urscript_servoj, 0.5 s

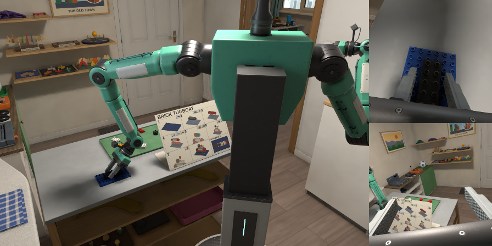R joints 13 32 30 129 -67 84 -26, 429 -290 1396, 34 94 -7, 94 -34 -2, 110. L joints 25 79 -107 97 42 -64 7, 55 662 830, -48 54 -69, 75 66 0, 45. Torso joints 856. Base. Camera -1009 79 1700, 87 16 -46, 18 -98 -1
servoj([0.2313, 0.5561, 0.5321, 2.2489, -1.1626, 1.4707, -0.4544]) # right
rq_move(0) # right
servoj([0.4363, 1.3870, -1.8624, 1.6964, 0.7326, -1.1214, 0.1171]) # left
rq_move(150) # left
set_torso([0.856])
set_base([0.000, 0.000, 0.0000])

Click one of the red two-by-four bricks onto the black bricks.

servoj([0.2299, 0.5551, 0.5328, 2.2494, -1.1626, 1.4711, -0.4552]) # right
servoj([0.4498, 1.4456, -1.8497, 1.7550, 0.7314, -1.1411, 0.0959]) # left
set_base([0.000, 0.000, 0.0001])
